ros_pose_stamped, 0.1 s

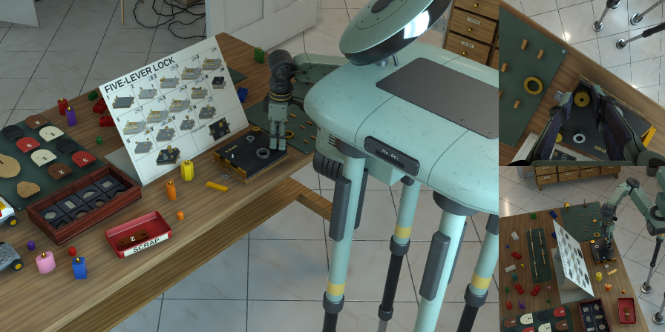R 518 -88 864, 0 0 -100, -53 85 0, 31. Base. Camera -488 1015 1960, 56 -54 -63, -70 -71 0
pose: {position: {x: 0.5184, y: -0.0877, z: 0.8639}, orientation: {x: 0.278, y: -0.961, z: -0.002, w: 0.001}}
gripper: {position: 0.0308}
base: {forward: 0.0000, left: 0.0000, turn_left: 0.000}

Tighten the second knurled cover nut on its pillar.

pose: {position: {x: 0.5183, y: -0.0877, z: 0.8641}, orientation: {x: 0.290, y: -0.957, z: -0.001, w: 0.001}}
base: {forward: 0.0000, left: -0.0001, turn_left: 0.000}
